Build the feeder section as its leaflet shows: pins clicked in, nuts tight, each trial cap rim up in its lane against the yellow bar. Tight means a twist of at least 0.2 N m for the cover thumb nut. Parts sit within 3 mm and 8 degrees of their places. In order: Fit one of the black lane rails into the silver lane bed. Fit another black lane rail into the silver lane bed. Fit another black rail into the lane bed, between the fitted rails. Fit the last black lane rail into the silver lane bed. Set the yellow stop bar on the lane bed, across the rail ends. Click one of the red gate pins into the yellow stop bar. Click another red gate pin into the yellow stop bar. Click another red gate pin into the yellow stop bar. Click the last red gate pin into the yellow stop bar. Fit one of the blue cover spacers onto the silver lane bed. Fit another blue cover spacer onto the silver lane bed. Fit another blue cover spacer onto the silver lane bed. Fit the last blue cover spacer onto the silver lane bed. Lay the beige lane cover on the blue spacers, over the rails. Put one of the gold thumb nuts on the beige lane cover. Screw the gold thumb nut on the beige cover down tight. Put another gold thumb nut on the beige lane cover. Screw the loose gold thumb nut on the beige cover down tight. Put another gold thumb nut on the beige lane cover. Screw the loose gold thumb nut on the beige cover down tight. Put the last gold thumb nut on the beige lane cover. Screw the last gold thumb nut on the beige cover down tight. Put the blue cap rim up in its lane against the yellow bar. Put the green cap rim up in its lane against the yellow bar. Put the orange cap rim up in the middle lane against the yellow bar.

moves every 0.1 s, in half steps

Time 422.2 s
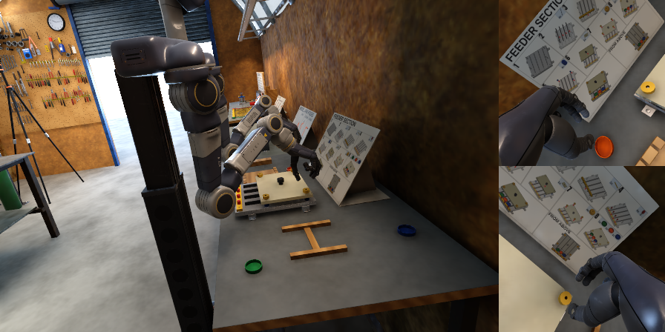C519 R537601486500600500598500520038t515521625i524573625m506573625r490540566l479539560e463588432 L536596576500600500404500529027t515474624i524432626m506432625r490459566l479461559e463587547

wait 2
Ri500501501m500499500
Rt500493501i499509502m499492497
Rt500482501i496520501m498480481
Rt500473499i495526499m499473462
Rt500476497i494522496m501481457
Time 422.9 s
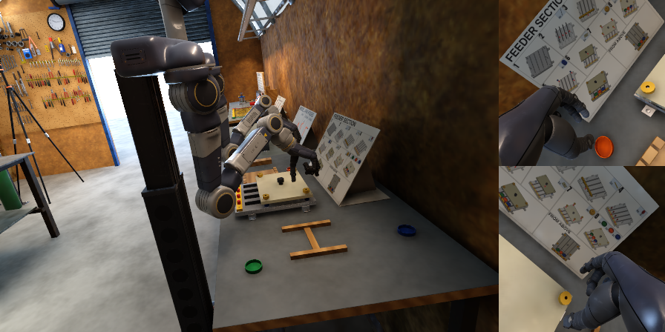C519 R537601486499600500598500520059t515498625i519598626m505547595r490540566l479539560e463588432 L536596576500600500404500529027t515474624i524432626m506432625r490459566l479461559e463587547

Rt500484497i495512497m501493472
hold
Rm500500496
hold
R507496492500498500500t500512502i499493502
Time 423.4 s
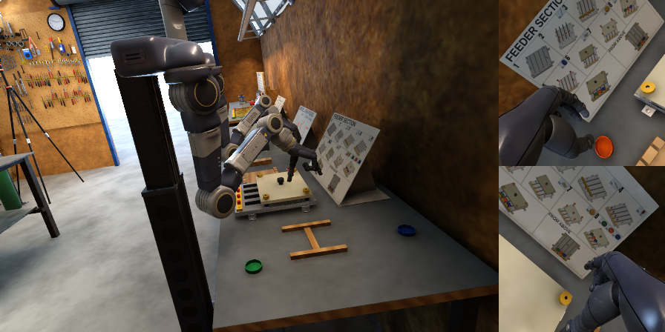C519 R537601486499600500598500520072t515488623i515605624m506544574r490540566l479539560e463588432 L536596576500600500404500529027t515474624i524432626m506432625r490459566l479461559e463587547

R524490479501496498500i499485502
R543488463501492498500t500514501i500485501
R563494449502490497500t500510500i500490500
R572504440500488496500t500509499i500491499
R577508436501488494500t500510500i500489500
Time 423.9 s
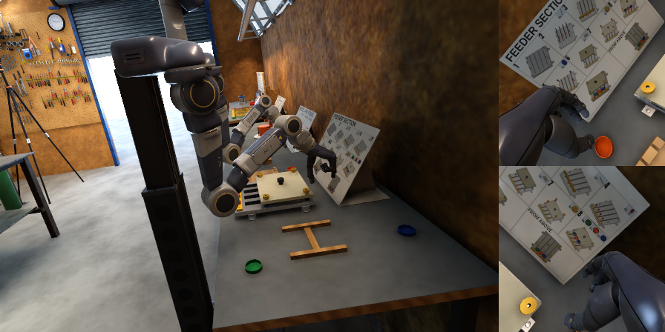C519 R553600474502600501596498529041t515508624i515584625m506544574r490540566l479539560e466588435 L536596576500600500404500529027t515474624i524432626m506432625r490459566l479461559e463587547

R578510435501488494500t500511500i500489500
R577512436501488494500t500511500i500488500
R577514436501488494500t500509500i500487500
R577518436501488494500t500509500i500487500
R576520438503488495500t500509500i500494500e555488516
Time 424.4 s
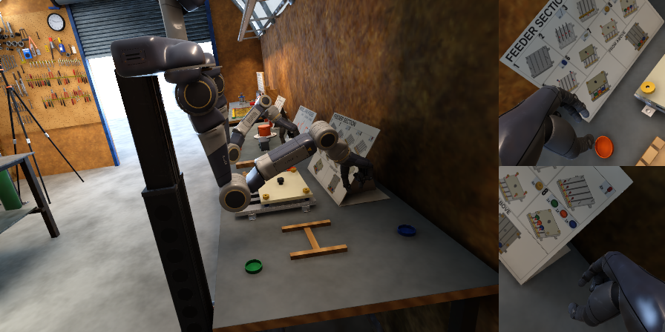C519 R574604456506600503591493540016t515523625i515565626m506543574r490540566l479539560e477587438 L536596576500600500404500529027t515474624i524432626m506432625r490459566l479461559e463587547

R576520438503488495500t500511500i500495500
R575522440501488494500t500505499i501491498r500500499l500500499
R573526439501488494500t500502500i500497500l500499500
R570528441500488496500t501505499i501495499l501500500
R564528447500490496500t501515496i502488496m500500497r500500498l500500498
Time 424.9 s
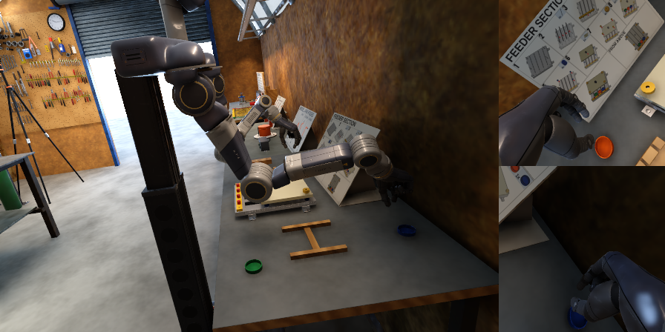C519 R595611440509599506586489550003t515533624i516557625m506544574r490540565l479539559e495581438 L536596576500600500404500529027t515474624i524432626m506432625r490459566l479461559e463588547

R551528456502492497500t500501500i500502500m501500500r500500501l500501500
R538530467502492497500m500500501r500500501l500500501
R528528477500494496500
R515524486
R504516493
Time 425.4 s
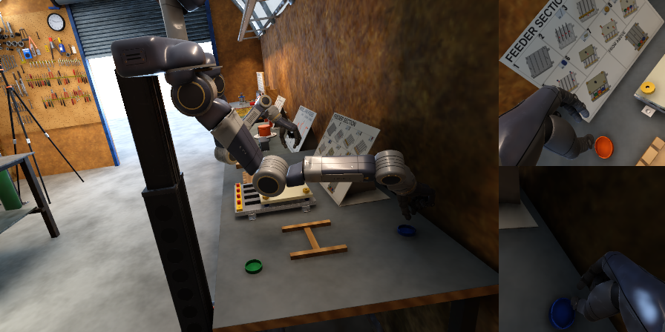C519 R604619433511599508583487554005t515532624i516560625m506544574r490540566l479539560e505576434 L536596576500600500404500529027t515474624i524432626m506432625r490459566l479461559e463588547

R499506497
hold
R497500501500498500500
hold
R498498499
